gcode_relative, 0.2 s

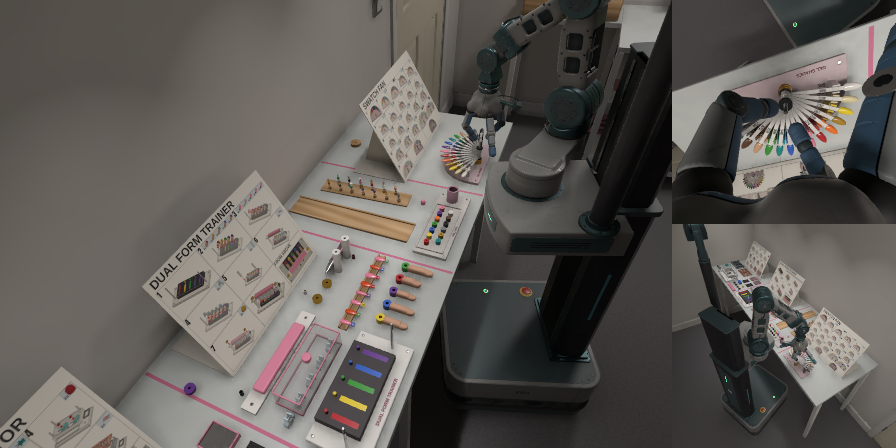R 151 -291 895, 0 0 -100, 99 12 0, 24, tips 0 -21 157, 124 0 138, 0 21 158, -124 0 138. Base. Camera 405 1003 1721, 15 -72 -68, -99 -11 -10

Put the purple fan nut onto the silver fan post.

G91 G1 X0.0 Y0.0 Z0.0 A0.0 B0.0 C0.0 S27.6
M100 (thumb) 0.0 -2.9 2.0
M100 (index) -1.0 0.0 1.6
M100 (middle) 0.0 4.1 1.0
M100 (ring) 1.0 0.0 0.6
